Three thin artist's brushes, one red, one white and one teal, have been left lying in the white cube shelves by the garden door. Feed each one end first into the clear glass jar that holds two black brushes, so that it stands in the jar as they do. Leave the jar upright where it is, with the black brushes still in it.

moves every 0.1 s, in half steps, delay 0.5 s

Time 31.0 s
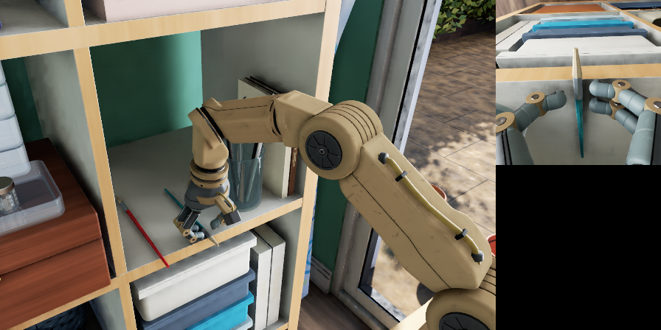C532 R484628397495600507418500442020t500482608i510516609m490516609e526560358

hold
Rt500503500i500496501m500495500
Rt500503500i500496501m500495500
Ri500496501m500495500
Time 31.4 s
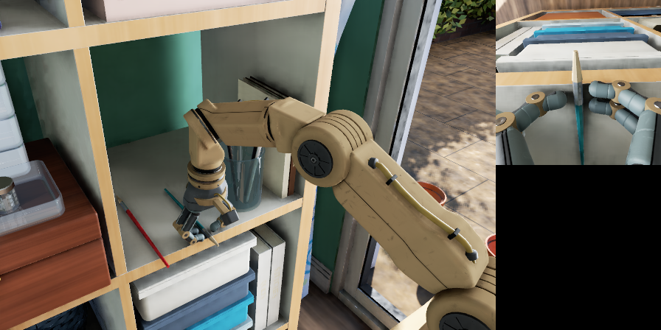C532 R484629397496600506418500443019t500483608i510516608m490516609e525562358

Rt500503501i500496501m500495500
Rt500498501i500496501m500501500
Rt500499500i500501501m500499500
Rt500501499i500501500m500499499
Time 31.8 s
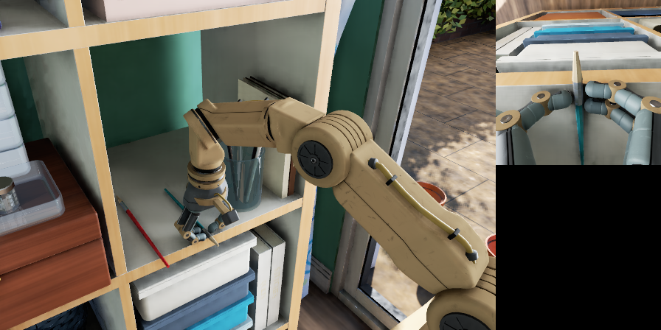C532 R484629397496600506418500443010t500487608i510512608m490511609e525562358

Ri500501500m500497499
R500496500
R498488499i500500501
R497480500
